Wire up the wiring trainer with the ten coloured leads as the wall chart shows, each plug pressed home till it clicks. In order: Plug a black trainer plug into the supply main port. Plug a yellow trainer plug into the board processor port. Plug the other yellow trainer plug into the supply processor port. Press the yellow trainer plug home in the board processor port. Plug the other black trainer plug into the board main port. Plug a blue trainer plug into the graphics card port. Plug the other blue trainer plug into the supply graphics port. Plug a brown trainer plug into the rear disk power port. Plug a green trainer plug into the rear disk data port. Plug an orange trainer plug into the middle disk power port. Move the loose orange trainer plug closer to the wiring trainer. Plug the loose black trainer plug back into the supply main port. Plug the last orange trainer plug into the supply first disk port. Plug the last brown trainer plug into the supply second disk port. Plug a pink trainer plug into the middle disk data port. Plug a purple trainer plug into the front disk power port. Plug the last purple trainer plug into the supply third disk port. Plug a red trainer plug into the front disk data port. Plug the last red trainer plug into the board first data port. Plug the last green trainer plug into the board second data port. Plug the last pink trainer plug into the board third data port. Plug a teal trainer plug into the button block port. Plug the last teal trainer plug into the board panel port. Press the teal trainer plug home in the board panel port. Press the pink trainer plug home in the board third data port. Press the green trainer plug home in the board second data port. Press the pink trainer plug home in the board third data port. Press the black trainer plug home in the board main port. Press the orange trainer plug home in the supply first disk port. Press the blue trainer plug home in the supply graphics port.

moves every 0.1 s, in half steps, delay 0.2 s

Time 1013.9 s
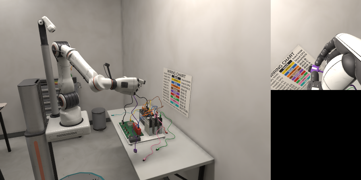C517 R503568524538523590592500461007t524546654i525585656m509564589r486561579l469560572e376515538

hold
hold
hold
hold
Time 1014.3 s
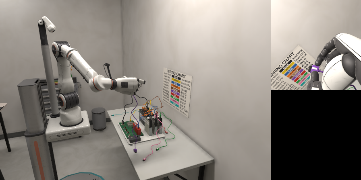C517 R503568524538523590592500461007t524546654i525585656m509564589r486561579l469560572e376515538

hold
R500502503
R499506507499500502500
R501512511
R503516515496500502500
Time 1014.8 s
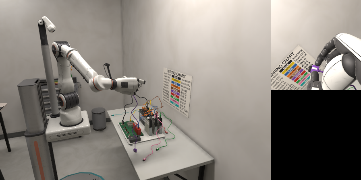C517 R503568524538523590592500461007t524546654i525585656m509564589r486561579l469560572e376515538

R504524524493500502500
R507530533490500503500
R511540550486498504500
R515548565481498508500
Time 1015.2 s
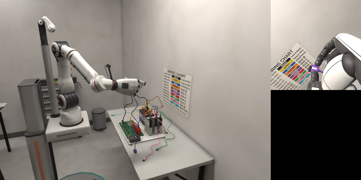C517 R504572527537525589592500461007t524546654i525585656m509564589r486561579l469560572e376515538

R519546579475498509500
R520540587471498510500
R519538589467496512500
R517536588467496512500
